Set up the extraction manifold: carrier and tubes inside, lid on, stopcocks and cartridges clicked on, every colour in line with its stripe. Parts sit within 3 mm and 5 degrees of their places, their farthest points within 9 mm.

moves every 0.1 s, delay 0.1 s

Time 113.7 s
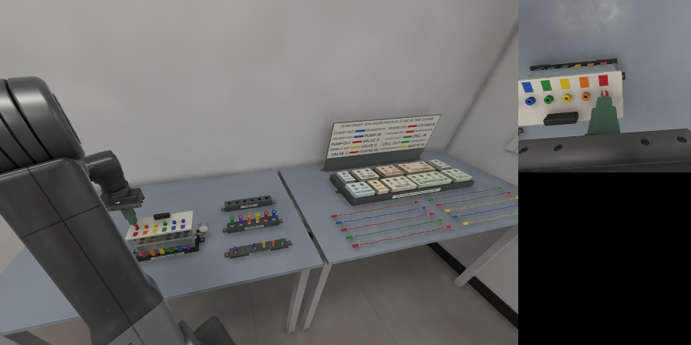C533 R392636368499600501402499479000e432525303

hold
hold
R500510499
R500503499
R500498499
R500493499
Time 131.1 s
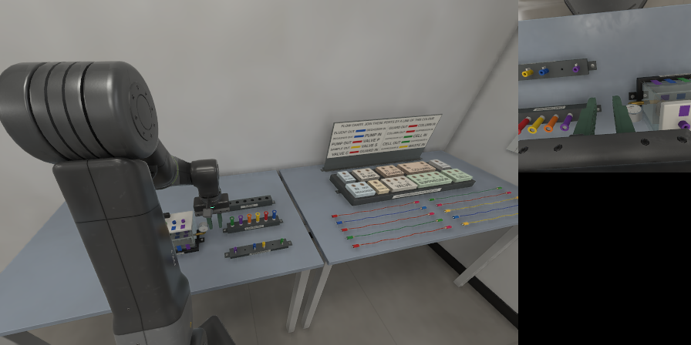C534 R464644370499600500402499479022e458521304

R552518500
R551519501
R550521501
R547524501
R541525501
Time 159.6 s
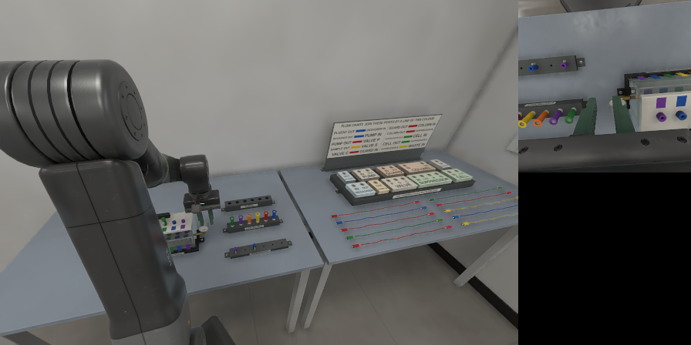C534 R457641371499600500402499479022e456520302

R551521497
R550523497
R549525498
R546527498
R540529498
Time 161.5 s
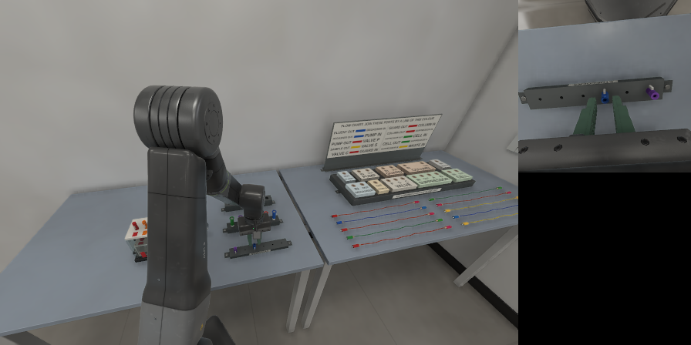C534 R496667369500600500402500479022e471530325

R499512499
R499507499
hold
R500500499
R500500499500500500478
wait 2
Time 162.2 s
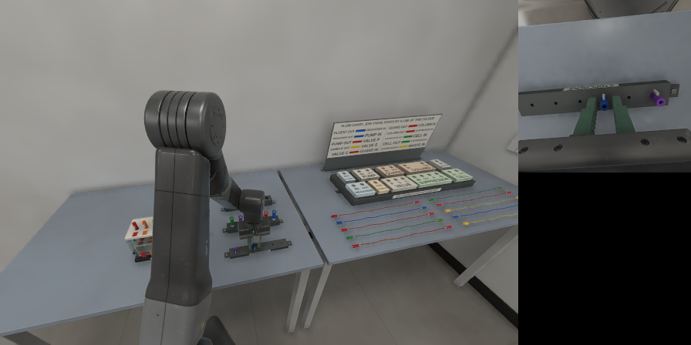C534 R496671369500600500402500479022e472533329

hold
hold
hold
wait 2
R499489499
R497477499
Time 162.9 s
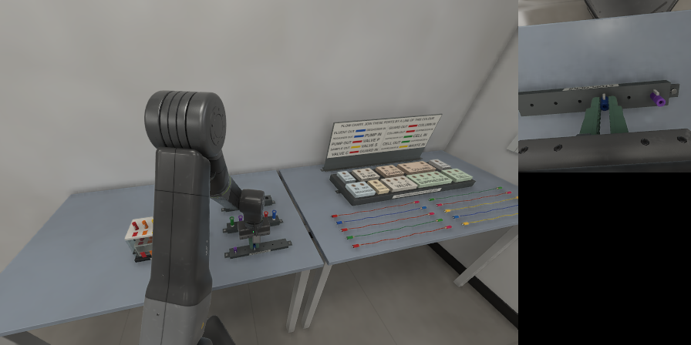C534 R496671369500600500402500479011e472533329

R488465500
R476459501
R465460502
R457464502
R452469503
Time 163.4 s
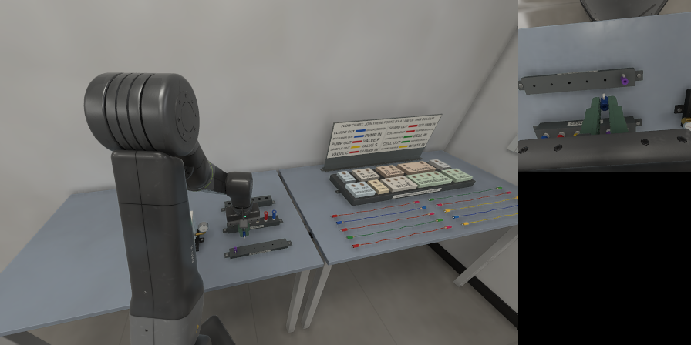C534 R484652370500600500402500479011e465524314

R450472503
R449475503
R448477503
R446480503
R445482503
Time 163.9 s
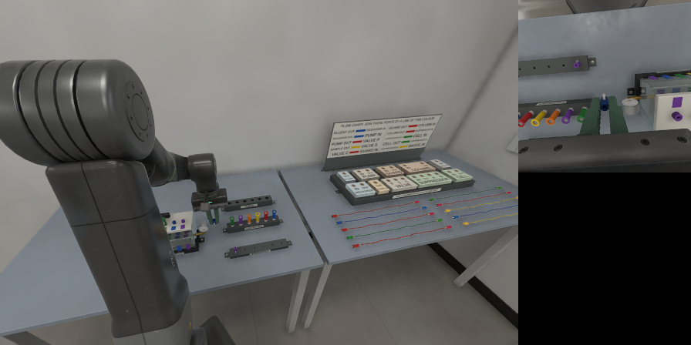C534 R458638372500600500402500479011e457520302

R445485504
R445488504
R447493503
R452498503
R468506502
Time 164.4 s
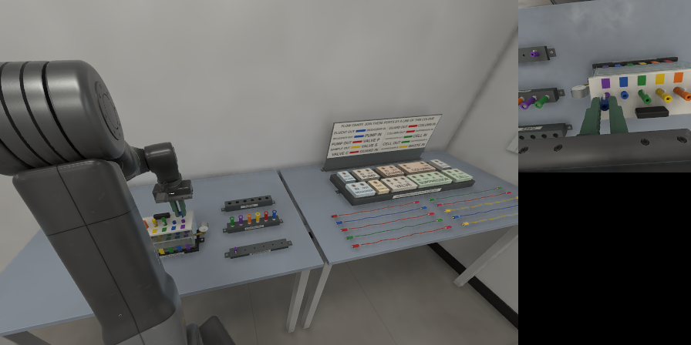C534 R429632374500600500402500479011e449520300

R484511501
R495508500
hold
R500500499
hold
hold
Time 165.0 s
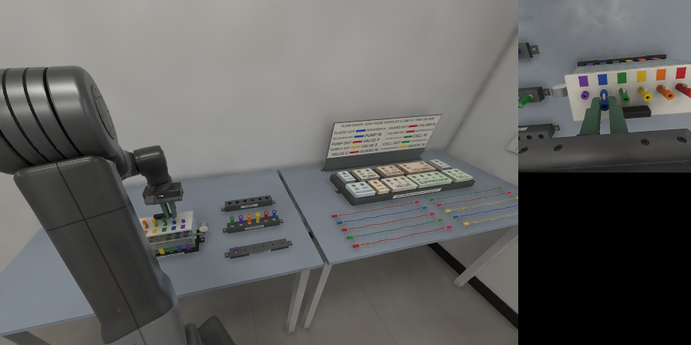C534 R422635374500600500402500479011e445522303

hold
R501500499
hold
R501499499
R501499499
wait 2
R500502499
R501504499
R501505499
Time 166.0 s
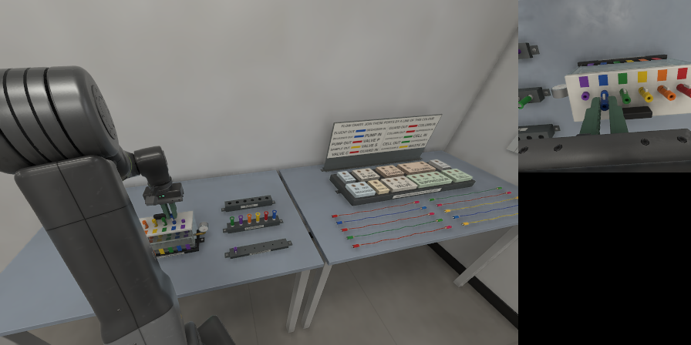C534 R423636374500600500402500479011e445522303

R500505499
R500505499
R500505499
hold
hold
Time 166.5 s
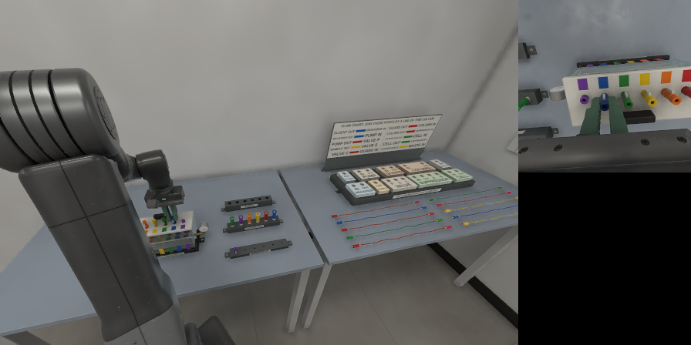C534 R423639374500600500402500479011e444523305

hold
R500501499500500500511
hold
hold
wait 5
R501493499
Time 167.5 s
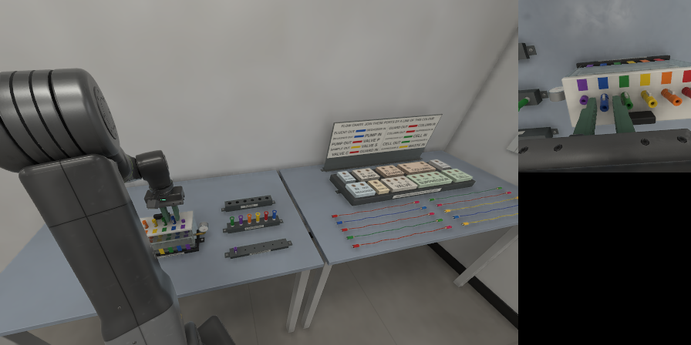C534 R423639374500600500402500479022e444523305

R501486499
R501484499
R500486499
R500492499
hold
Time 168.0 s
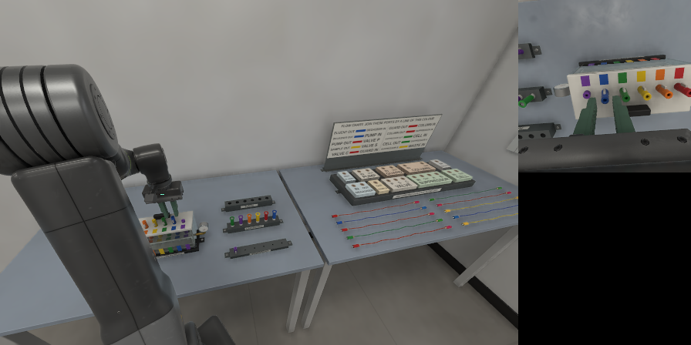C534 R423633374500600500402500479022e445521302

R500499499
R500499499500500500478
hold
hold
hold
hold
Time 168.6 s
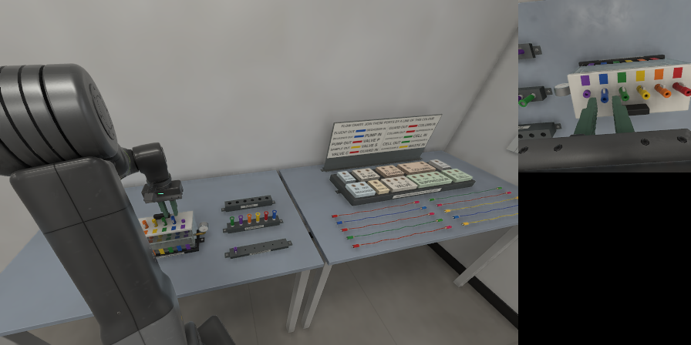C534 R423633374500600500402500479009e446521301

hold
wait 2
R500502499
R500504499
R500505500
R500505500
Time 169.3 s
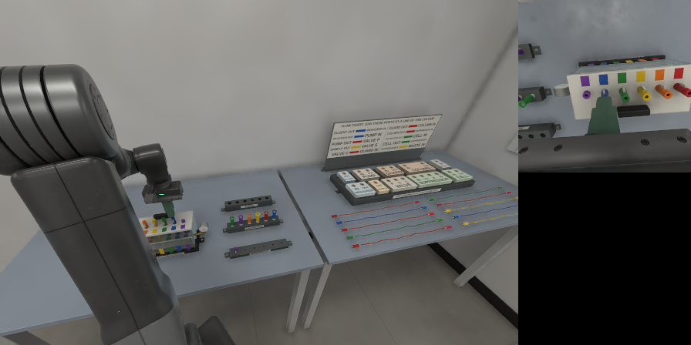C534 R423634374500600500402500479000e445522302

R501506499
R501507499
R500508499
R500511499
R500513499
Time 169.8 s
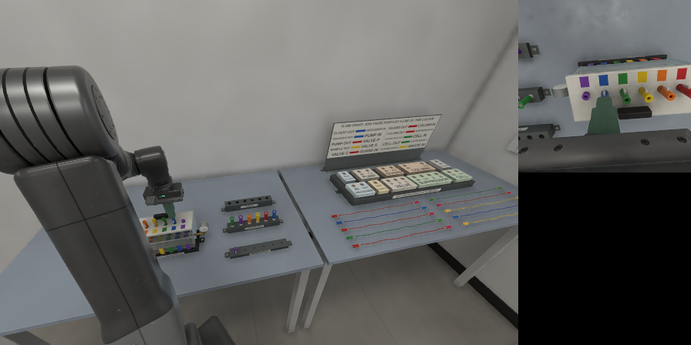C534 R423635375499600500402500479000e445522303

R500515499
R501516499
R501517499
hold
hold
R501510499
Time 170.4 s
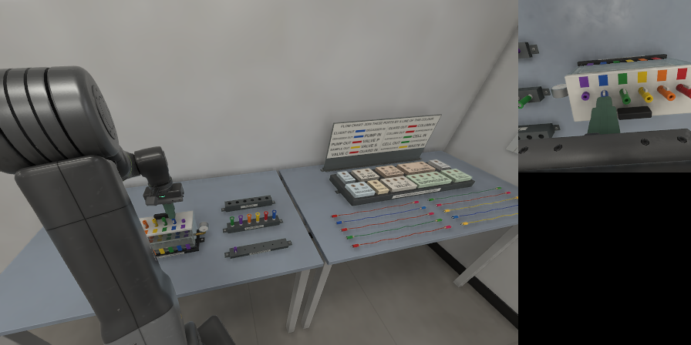C533 R423636375499600501402499478000e444522304

R501503499
R501497499
R501493499
R500492499
R500496499
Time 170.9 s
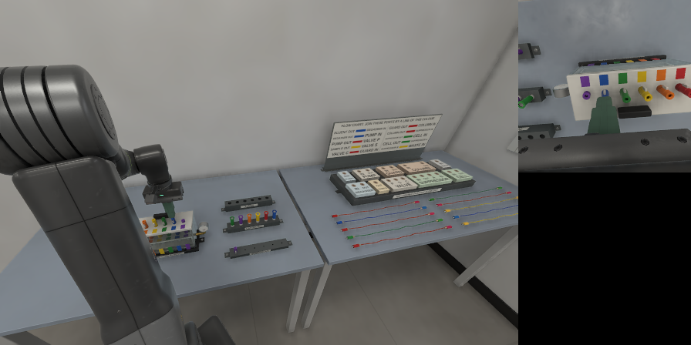C534 R423634374500600500402500479000e445522302

hold
hold
R500493499
R502488499
R511491497
R522499496
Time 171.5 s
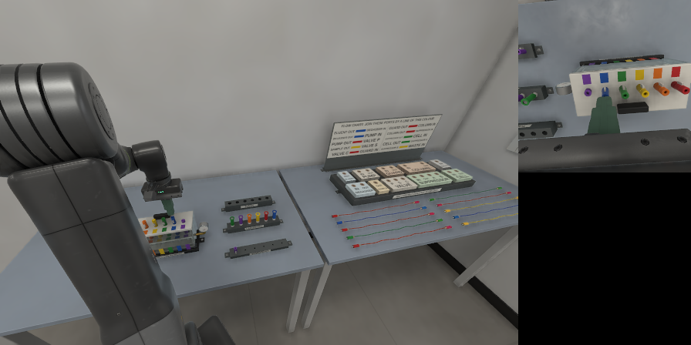C534 R424630374500600500402500479000e446521301

R536507493
R547513492501500500522
R552518491
R552520491
R551523491
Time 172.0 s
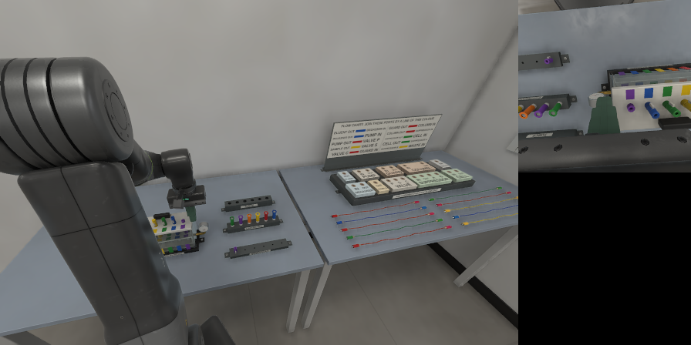C534 R445636371499600500402499479000e452520299

R550526491
R547529491
R545532492
R539537493
R532539494
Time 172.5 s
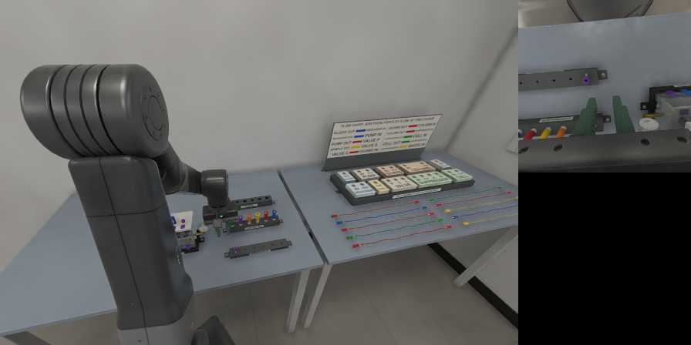C534 R471652367499600500402499479022e459522306

R519534496500500499500
R509525498
R502513499
hold
hold
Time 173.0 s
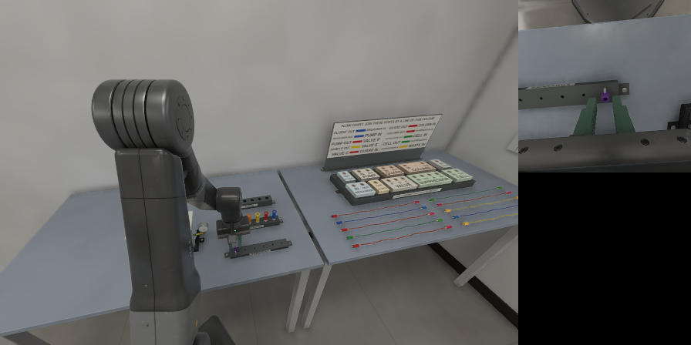C534 R478665365500600500402500479022e462527320

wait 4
R499499500
hold
R499500499
hold
hold
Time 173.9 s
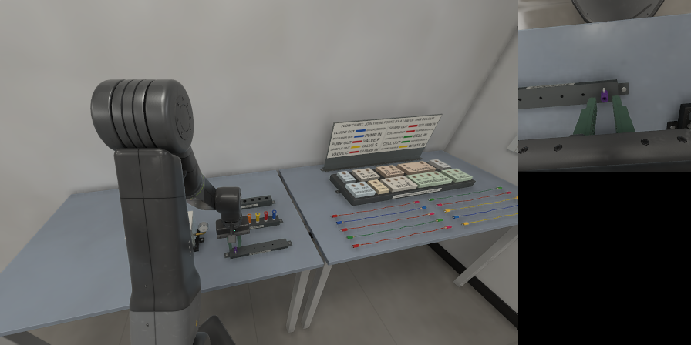C534 R478665365500600500402500479022e462527320

R500505499
R500511499
R499514499
R499513499
R500508499
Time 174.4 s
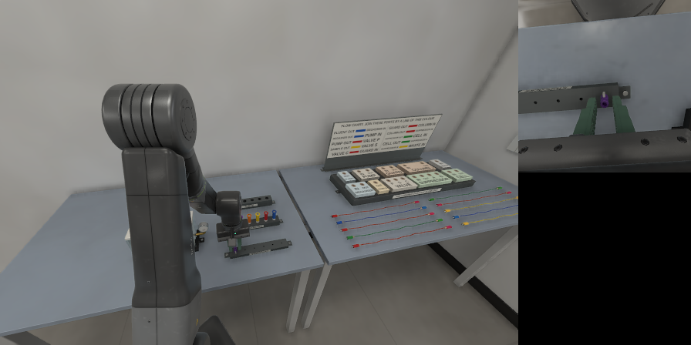C534 R477670365500600500402500479022e462529324

hold
hold
R499499499500500500478
hold
hold
hold
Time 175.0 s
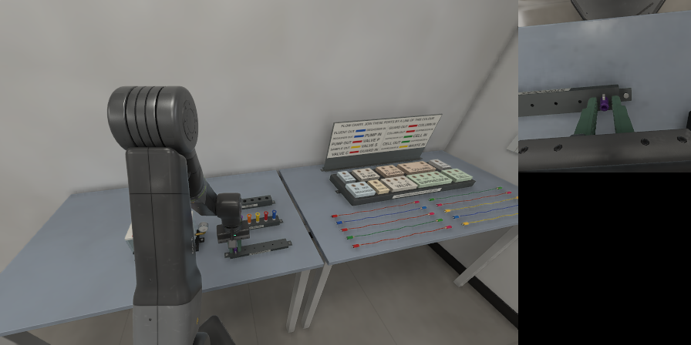C534 R478671365500600500402500479011e462530326

hold
hold
R500491499
R499480500
R495467500
R489459501
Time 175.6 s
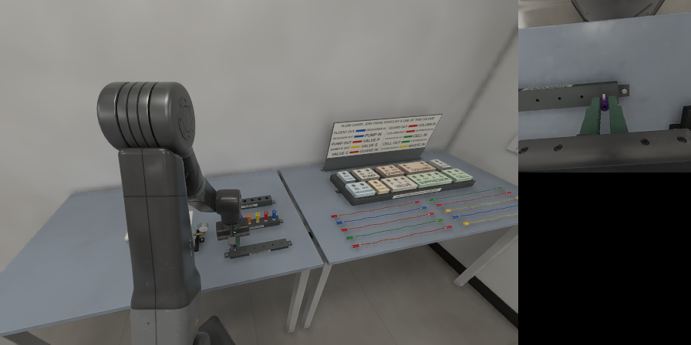C534 R477666365500600500402500479011e462528322

R480456503
R472458506
R465463507
R460469508
R456474509
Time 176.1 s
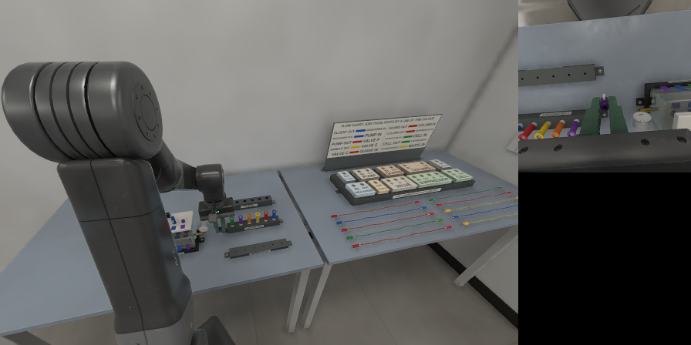C534 R464644368500600500402500479011e458521304

R453478510
R452482510
R452486510
R457491510
R464495508
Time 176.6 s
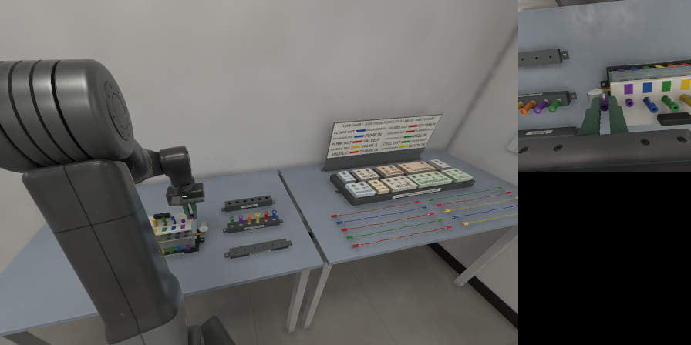C534 R439634374500600500402500479011e452520300

R477501505
R488505502
R496504500
hold
hold
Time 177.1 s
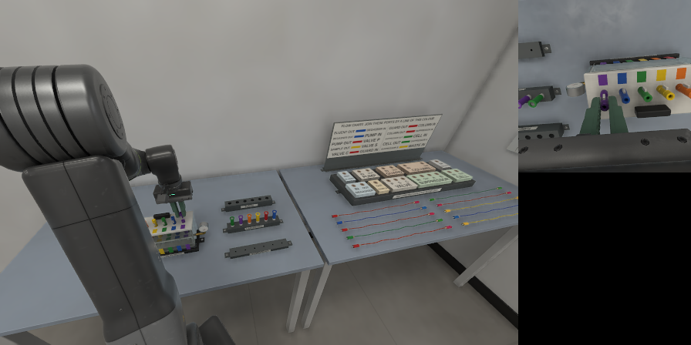C534 R430635376500600500402500479011e447522303

hold
hold
R501500499
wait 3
R501501499
R501504499
R500505499
R500505499
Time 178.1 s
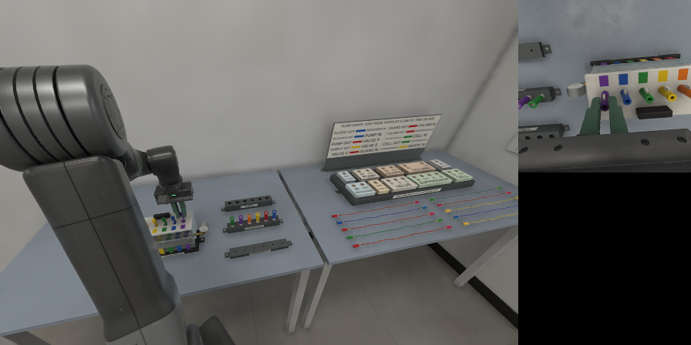C534 R431636376500600500402500479011e447522304

R500505499
R500505499
hold
hold
hold
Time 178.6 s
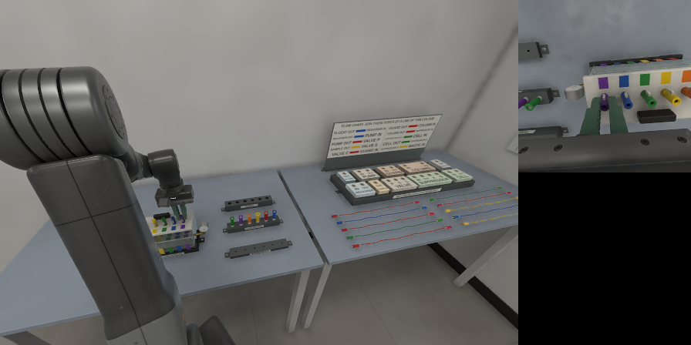C534 R431639376500600500402500479011e447522305

R500501500500500500511
hold
hold
hold
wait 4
R500493499
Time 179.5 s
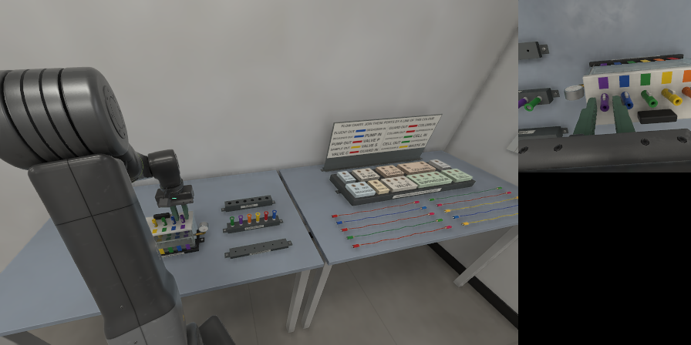C534 R431639376500600500402500479022e446522305

R500486499
R501484499
R501487499
R500492499
hold
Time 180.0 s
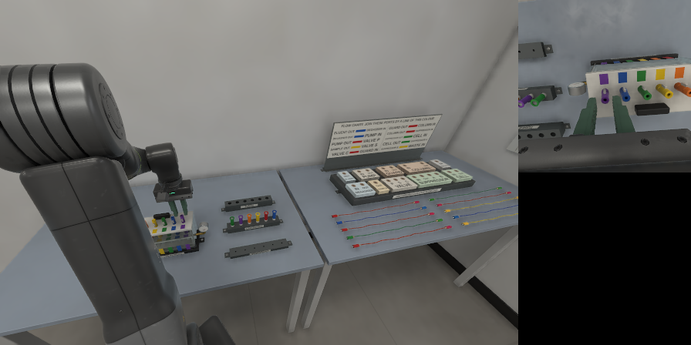C534 R431633376500600500402500479022e448521302

R500499499
R500500499500500500478
hold
hold
hold
R501499499
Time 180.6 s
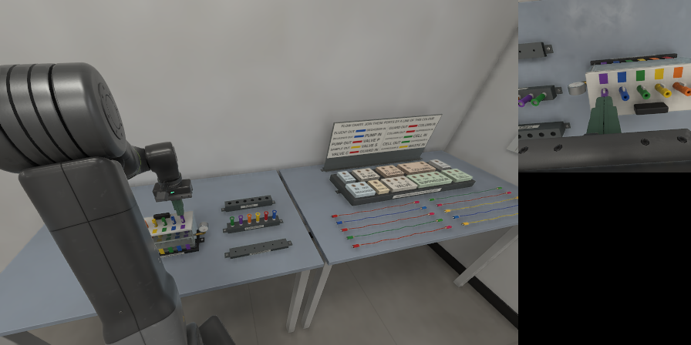C534 R431633376500600500402500479000e448521302

hold
hold
hold
R500502499
R500504499
R500505499
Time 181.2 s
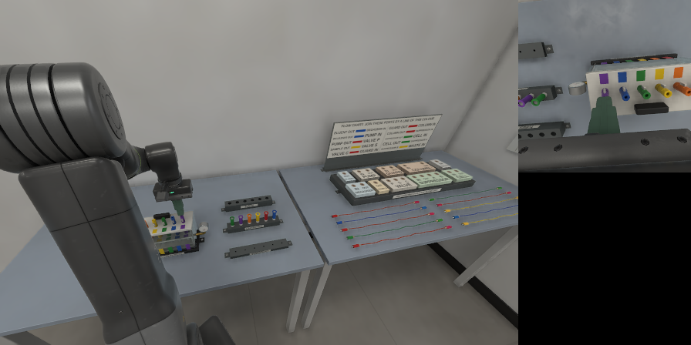C534 R431633376500600500402500479000e448521302

R500505500
R500506499
R500507499
R500508499
R500511499
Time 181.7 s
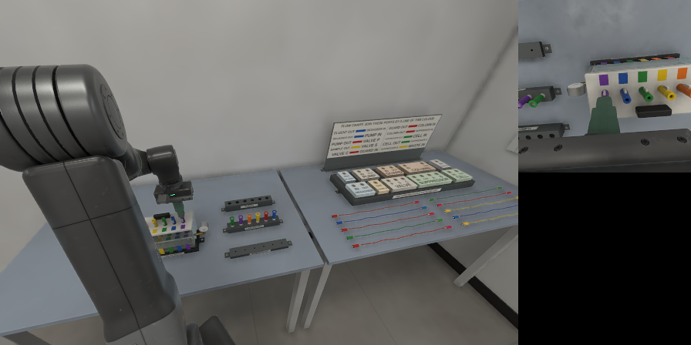C534 R431635376500600500402500479000e447522303

R500513499
R500515499
R500517499
R500518499
hold
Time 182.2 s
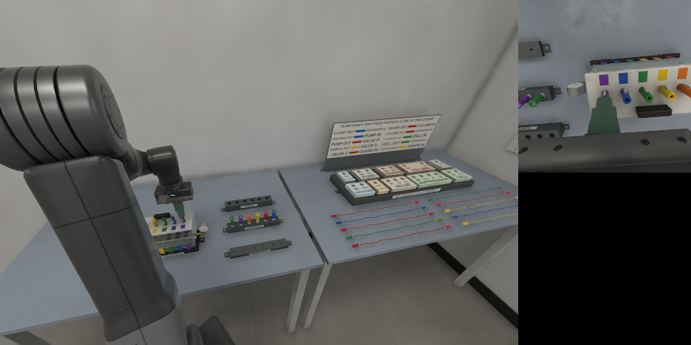C533 R430636377499600501402500479000e447522304

hold
R500510499
R500503499
R500497499
R500493499
R500492499
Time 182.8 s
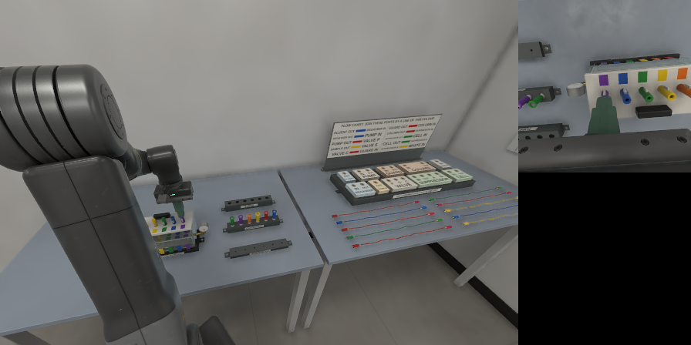C534 R431635376500600500402500479000e448522303

hold
R500499499
hold
R500499499
R500493499
R502489500
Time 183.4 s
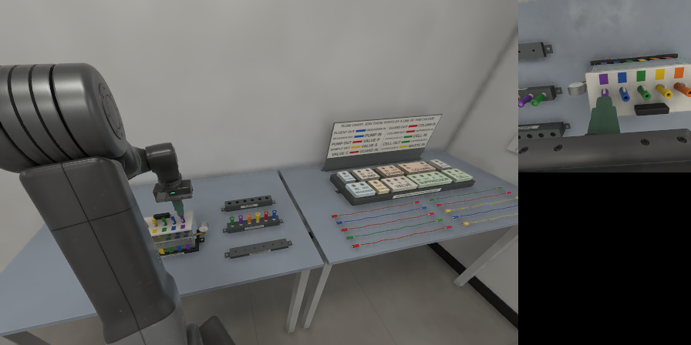C534 R431633376500600500402500479000e448521302

R508491502500497500500
R517498505500492500500
R528504509500488500500
R537508512500484500500
R541510514500482500500
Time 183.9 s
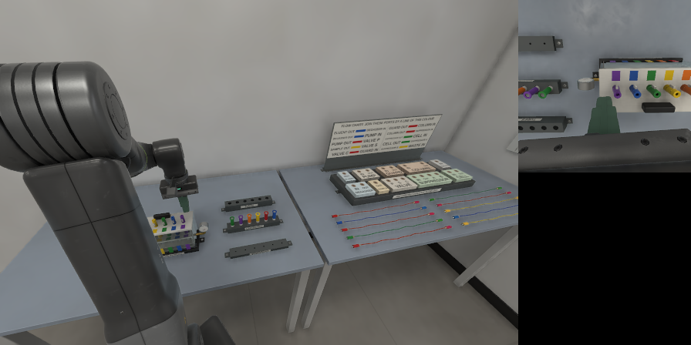C534 R437631378500600500405500469000e450521302

R542511514501482500532
R542511513501482499500
R542512513500482499500
R542512514500482499500
R542513514500482500500
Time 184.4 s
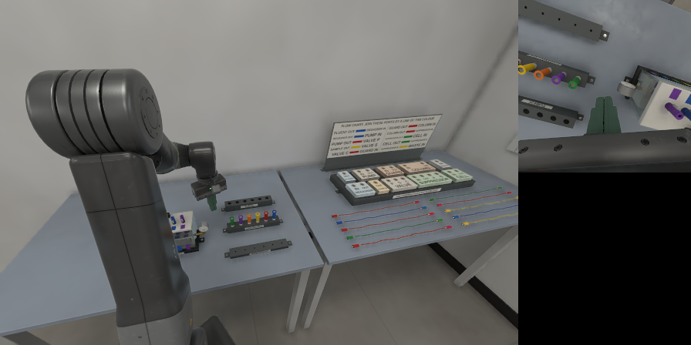C534 R459637386500600500420500439010e456524311

R542513513501481500500
R542513514501481499500
R541514513500482499500
R541514514500482500500
R541515514501482500500
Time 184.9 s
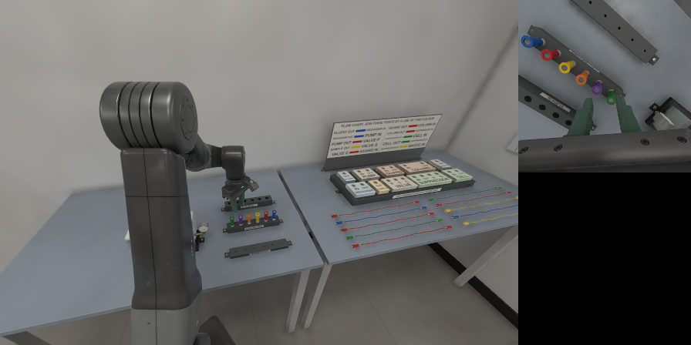C534 R482644394500600500445499416032e464529323

R541515513501482499500
R540517512500482499500
R538517512500483499500
R529516509501487500500
R517512505501492500500
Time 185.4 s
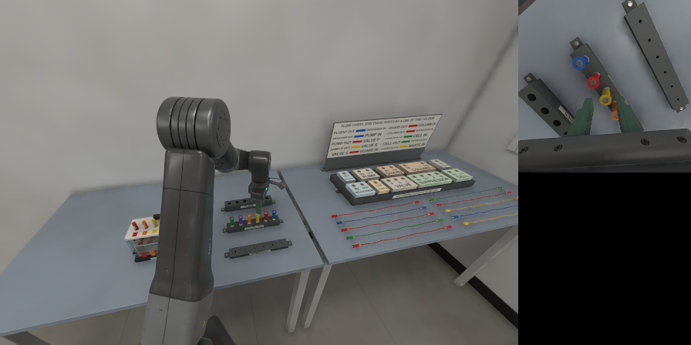C534 R503653401500600499475499403032e474537335

R507507502
hold
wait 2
R500499499
R500500499
R499506498
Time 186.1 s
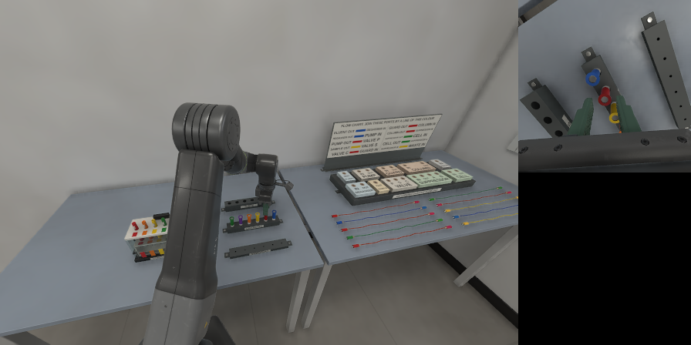C534 R508657403500600500482500402032e477540338

R498512497
R499515498
R500514499
R500508499
hold
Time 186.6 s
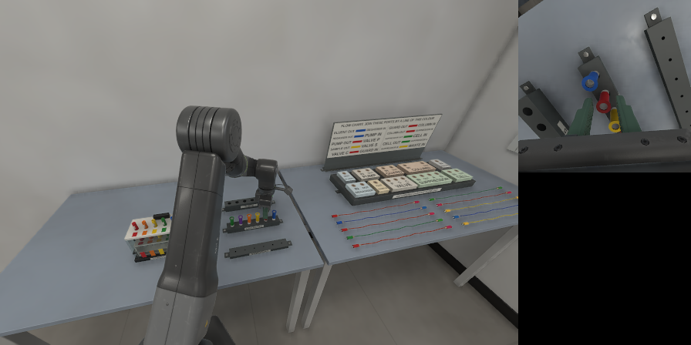C534 R508663402500600500482500402032e477542340

R499500499
R499500499500500500468
hold
R500499499
hold
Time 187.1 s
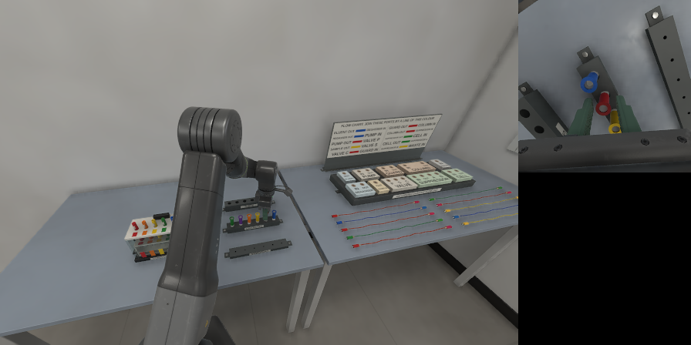C534 R508664402500600500482500402032e477542341

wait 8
R499499499
hold
hold
hold
R499490499
R499478499
R499464498
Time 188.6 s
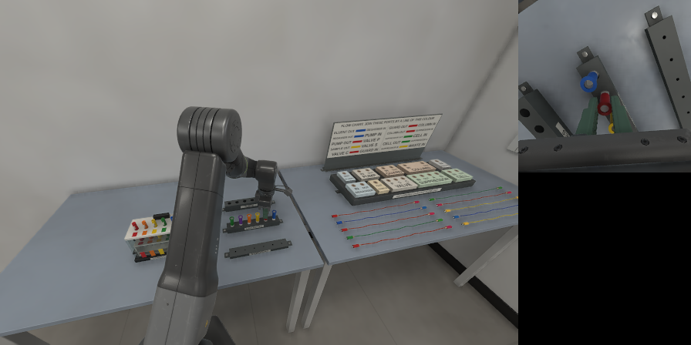C534 R507662402500600500482500402018e477542340

R497455498
R487451496
R476453492
R466460488
R460467487
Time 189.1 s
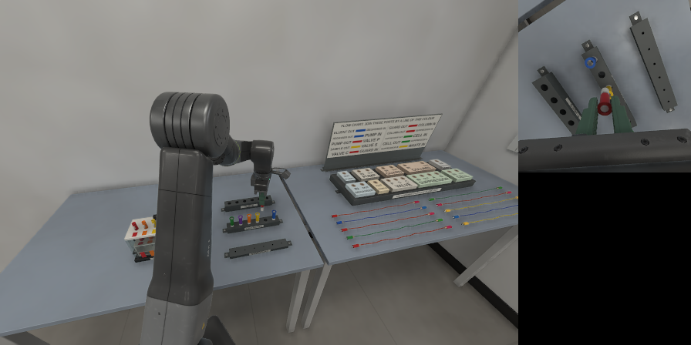C534 R502640401500600500482500402018e472532328

R455473486
R453477485
R451481484500499500500
R450484484
R450486484
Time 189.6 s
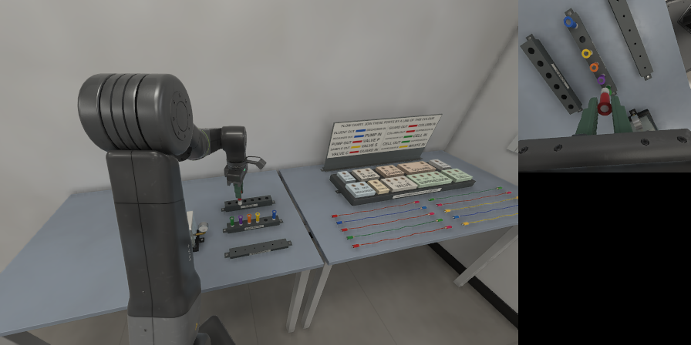C534 R479626394500600500482500402018e462524313

R450487484
R449489484
R448491484
R448492484
R448493483
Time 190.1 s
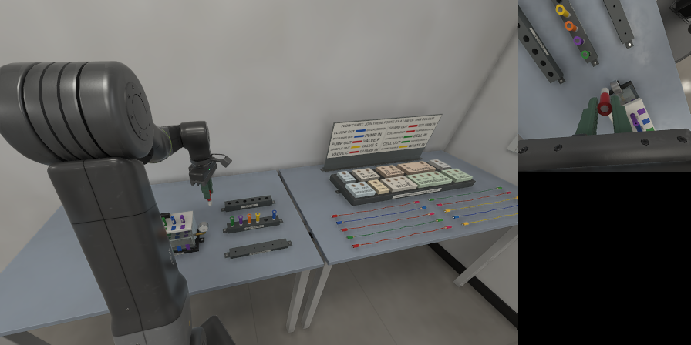C534 R452620386501600500483500402018e455521302

R449494483
R449496484501500500500
R448497484
R448498484
R448499484
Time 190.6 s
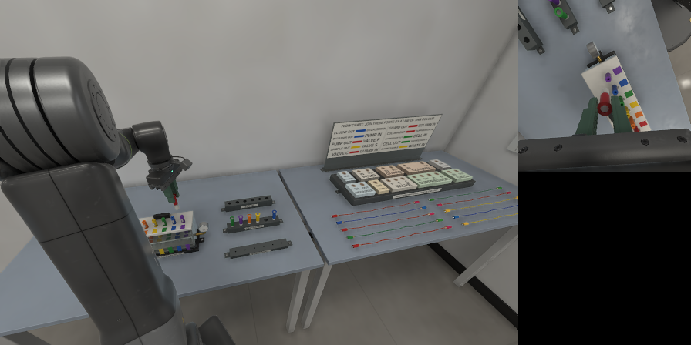C534 R425618377501600501483502402018e449520297

R449500484
R450502484
R454504485
R466506489
R479507493
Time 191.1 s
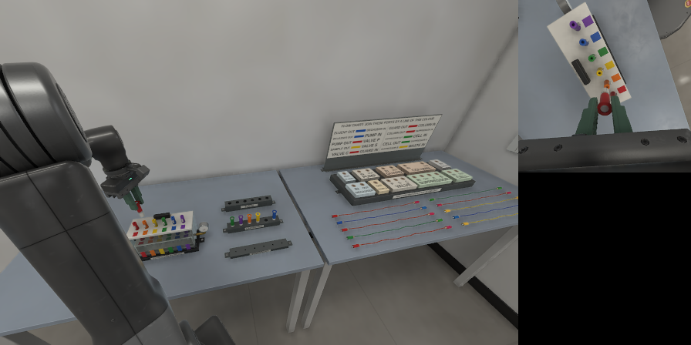C534 R398618369501600501483502402018e441521296

R490504497
hold
hold
hold
R501500499
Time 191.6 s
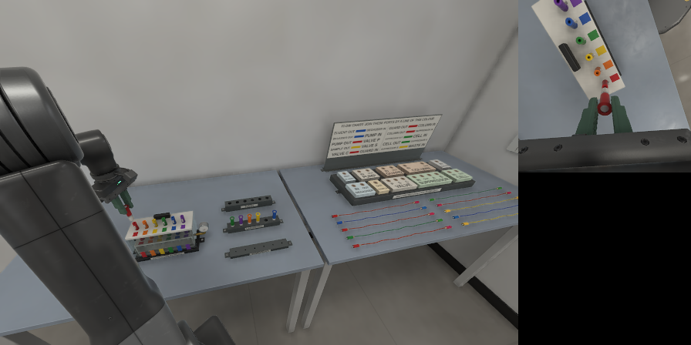C534 R392620367501600501483501402018e438522297

hold
R501502499
R501504499
R501505499
R501505500
R501505500
